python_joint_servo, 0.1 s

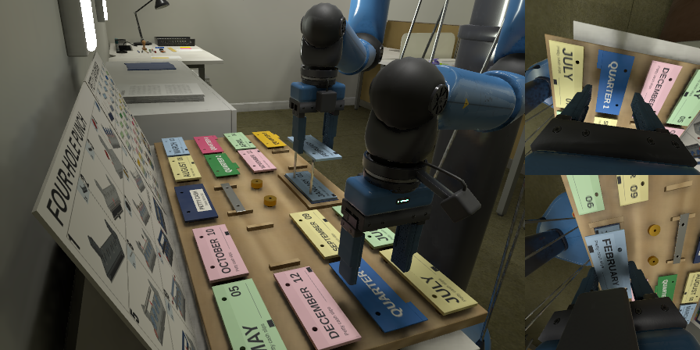R joints -42 -4 113 0 -109 -48, 320 2 121, -1 0 -100, 100 0 -1, 55. L joints 18 -6 105 0 -100 -108, 384 315 69, -1 0 -100, 100 -1 -1, 71. Torso joints 710. Base. Camera 667 635 372, -32 -85 -41, -94 34 3
right.servo_j([-0.732, -0.068, 1.974, 0.006, -1.909, -0.834])
right.gripper.move(0.055)
left.servo_j([0.315, -0.097, 1.839, -0.003, -1.746, -1.891])
left.gripper.move(0.071)
torso.move(0.710)
base.move(0.000, 0.000, 0.000)

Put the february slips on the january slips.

right.servo_j([-0.732, -0.074, 1.957, 0.006, -1.887, -0.833])
right.gripper.move(0.049)
